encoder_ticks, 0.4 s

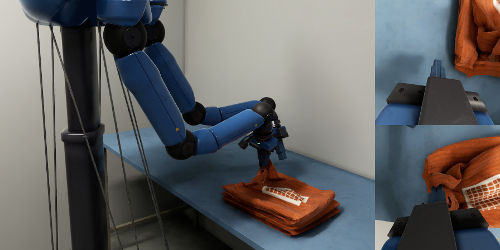R joints -32 22 87 14 -90 -8, 518 120 934, 13 36 -92, 69 -71 -18, 3. L joints 17 23 77 27 -89 -68, 619 279 902, 29 -38 -88, -79 -61 0, 0. Torso joints 734. Base. Camera 299 -1233 1435, -5 96 -26, 100 5 1
1684,2296,3033,2203,1019,1955,3,2246,2312,2920,2353,1033,1280,0,734,0,0,2048

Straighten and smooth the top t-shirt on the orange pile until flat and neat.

1643,2327,2962,2149,1051,1976,0,2256,2307,2923,2361,1041,1281,0,734,0,0,2048
